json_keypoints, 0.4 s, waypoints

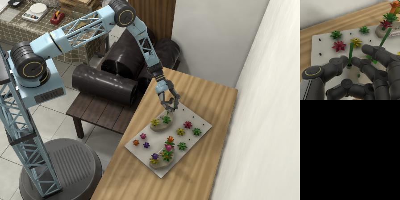R 748 -264 949, 3 -86 -51, -100 -2 -2, 2, tips 0 -15 176, 30 32 178, 0 11 178, -30 -25 119. Base. Camera 29 -1176 2470, 32 53 -79, 88 -47 4
{"arm": {"points": [744.1, -160.5, 1009.4, 758.9, -263.6, 948.9, 736.6, -264.1, 948.4], "thumb": [0.0, -14.7, 175.7], "index": [30.3, 32.5, 178.3], "middle": [0.0, 10.9, 178.2], "ring": [-30.3, -25.4, 119.3]}, "base": [0.0, 0.0, 0.000]}

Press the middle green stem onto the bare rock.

{"arm": {"points": [718.3, -145.4, 1008.2, 731.1, -248.2, 946.8, 711.2, -248.5, 946.3], "thumb": [0.0, -12.8, 175.0], "index": [30.3, 32.6, 178.6], "middle": [0.0, 8.3, 177.2], "ring": [-30.3, -25.3, 119.6]}, "base": [-0.1, 0.0, 0.000]}
